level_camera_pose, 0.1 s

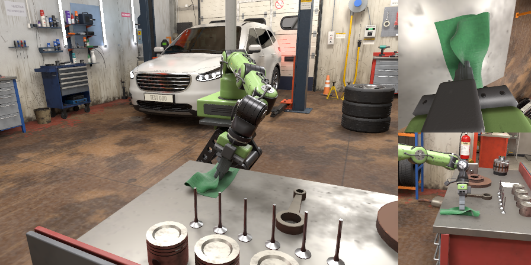R 52 383 839, -39 91 14, -82 -41 40, 2. Camera 410, -1 29 96, 100 3 0
R513596460461591514418459540002

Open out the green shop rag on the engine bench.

R513595460474596509412473538000
